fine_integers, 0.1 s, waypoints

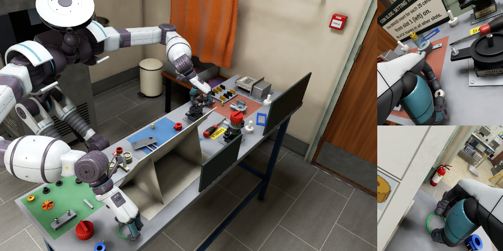R 860 -520 23, 0 0 -100, 97 -23 0, 36, tips 21 30 153, 34 83 155, 9 89 154. L 725 321 3, 0 0 -100, -96 -29 0, 6, tips 24 -38 133, 27 -75 134, 9 -54 88. Base. Camera 1272 -976 915, -34 72 -60, 88 47 6
86041,-52009,2327,-24620,-19478,-72,3564,2092,2971,15350,3363,8297,15484,860,8852,15441,72463,32143,253,-25175,18746,-64,620,2449,-3797,13257,2693,-7506,13423,891,-5408,8816,0,0,0

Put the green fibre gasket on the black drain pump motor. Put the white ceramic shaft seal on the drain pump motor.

86045,-52015,4961,-24568,-19472,76,2149,2150,3744,15235,3294,7959,15389,860,8691,15374,72496,32120,2871,-25259,18637,98,0,2414,-4140,13166,2670,-7133,13330,878,-5415,8135,12,22,4
